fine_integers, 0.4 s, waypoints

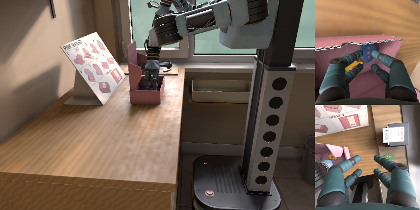R 421 -228 1009, 31 -7 -95, -21 -98 0, 28, tips 19 -22 131, 19 22 131, -19 22 131, -19 -22 131. L 432 41 786, 5 45 -89, -1 89 45, 17, tips 19 16 130, 19 -17 130, -19 -18 131, -19 17 131. Base. Camera 284 1083 1181, 10 -90 -41, -99 -10 -3
42125,-22752,100896,30521,-3183,4890,2764,1859,-2192,13092,1857,2191,13095,-1857,2242,13095,-1857,-2163,13092,43221,4085,78610,-20,30030,7202,1742,1857,1621,13017,1857,-1741,13036,-1857,-1783,13103,-1857,1713,13054,0,0,0

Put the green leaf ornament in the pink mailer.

42120,-22694,100916,30504,-3178,4892,2790,1859,-2179,13065,1857,2223,13102,-1857,2275,13095,-1857,-2211,13134,40570,8822,84585,3,31127,-488,2031,1857,1770,13067,1857,-1849,13134,-1857,-1820,13109,-1857,1926,13156,1,5,1
